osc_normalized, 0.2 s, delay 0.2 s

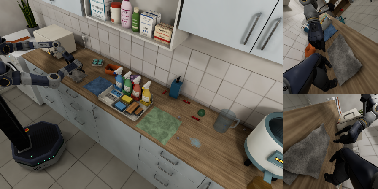R 653 61 62, 51 15 -85, -27 96 1, 25, tips 15 19 125, 15 75 125, 6 44 74, -10 40 66, -21 39 59. L 580 203 63, 12 6 -99, -47 88 -1, 25, tips 15 -19 124, 15 -75 125, 6 -43 74, -10 -40 66, -22 -39 60. Base. Camera 334 -1471 1197, 41 58 -70, 85 -52 7

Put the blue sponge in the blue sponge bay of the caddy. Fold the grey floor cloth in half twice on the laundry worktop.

[0.003, 0.005, -0.013, 0.000, 0.000, 0.000, 0.49, 0.000, 0.000, 0.000, 0.000, 0.000, 0.000, 0.000, 0.000, 0.000, 0.000, 0.000, 0.000, 0.000, 0.000, 0.000, 0.002, 0.000, -0.013, 0.000, 0.000, 0.000, 0.47, 0.000, 0.000, 0.000, 0.000, 0.000, 0.000, 0.000, 0.000, 0.000, 0.000, 0.000, 0.000, 0.000, 0.000, 0.000, 0.000, 0.000, 0.000]
